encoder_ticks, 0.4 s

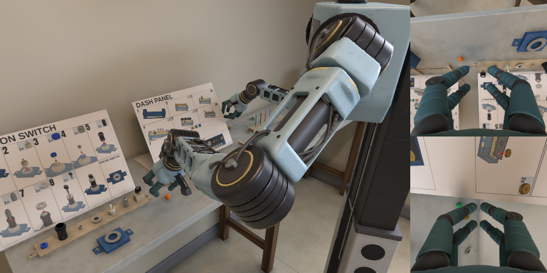R joints -15 7 32 105 13 -51 1, 424 -511 944, 62 -34 -71, 62 -34 71, 5, tips 18 -11 131, 19 11 131, -19 10 131, -19 -10 131. L joints 35 49 -67 107 37 -49 -65, 482 130 950, 44 -31 -84, 58 82 0, 31, tips 19 23 131, 19 -24 132, -19 -23 131, -19 23 131. Torso joints 877. Base. Camera 165 776 1454, 25 -86 -44, -96 -28 1
1874,2125,2412,3247,2198,1472,2055,5,18,-11,131,19,11,131,-19,10,131,-19,-10,131,2443,2609,1282,3269,2473,1489,1312,31,19,23,131,19,-24,132,-19,-23,131,-19,23,131,877,0,0,2048

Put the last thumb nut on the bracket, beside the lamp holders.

1852,2151,2437,3240,2249,1479,2035,5,18,-11,131,19,11,131,-19,10,131,-19,-10,132,2444,2609,1282,3269,2474,1490,1312,31,19,23,131,19,-24,132,-19,-23,131,-19,23,131,877,0,0,2048
